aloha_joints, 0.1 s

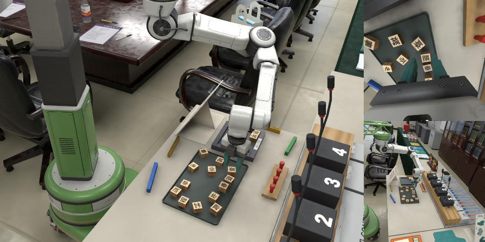R joints -1 84 115 98 -79 -67 20, 612 -314 86, 0 1 -100, 85 -52 -1, 39. Torso joints 485. Base. Camera 429 -1313 1042, -1 80 -61, 100 3 3
[-0.014, 1.460, 2.011, 1.716, -1.386, -1.165, 0.353, 0.41, 0.485, 0.000, 0.000, 0.000]

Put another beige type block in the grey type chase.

[0.024, 1.424, 2.014, 1.675, -1.362, -1.153, 0.351, 0.41, 0.485, 0.000, 0.000, 0.000]
